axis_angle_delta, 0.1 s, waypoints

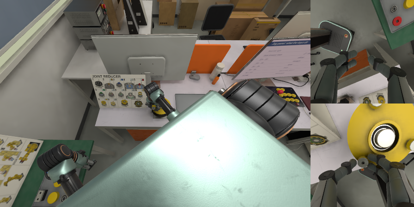R 421 -262 141, -1 -4 -100, -81 -59 3, 24, tips 0 -21 145, 12 20 147, -12 20 147. L 345 230 209, 0 0 -100, 94 34 0, 24, tips 0 21 145, 12 -19 147, -12 -20 146. Base. Camera 106 -40 886, 39 -30 -87, -60 -80 0

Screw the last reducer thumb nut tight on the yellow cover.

right position: -0.1 0.1 0.0; rotation: 0.00 0.00 1.00 42.0; gripper: 2.4; thumb: 0.0 0.1 0.1; index: 0.0 0.0 0.1; middle: 0.0 -0.1 0.0
left position: -0.1 0.0 -0.1; rotation: -0.70 0.71 -0.05 0.6; gripper: 2.4; thumb: 0.0 0.0 0.0; index: 0.0 0.0 0.0; middle: 0.0 0.0 0.0
base: 0.0 0.0 0.0
